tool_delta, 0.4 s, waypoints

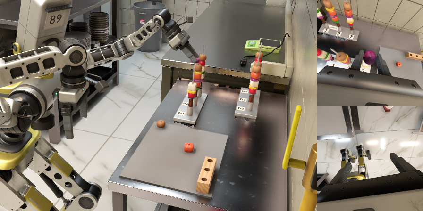R -204 536 902, 0 100 0, -14 0 -99, 110. L 174 526 1455, 69 70 -21, -29 0 -96, 37. Base. Camera 812, 2 46 89, 100 -5 0

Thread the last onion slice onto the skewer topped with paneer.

R501500500 L463500537500499500497 B500500500
